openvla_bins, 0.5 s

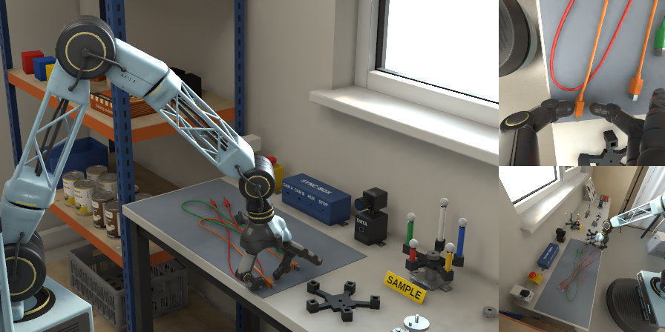R 48 273 1860, 12 89 44, 81 -34 47, 24, tips 0 -25 158, 30 121 160, 0 23 160, -30 124 158. Camera 1688, 0 -93 -37

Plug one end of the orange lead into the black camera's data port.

127 113 120 135 131 120 39 128 128 128 128 130 127 128 128 128 128 128 128
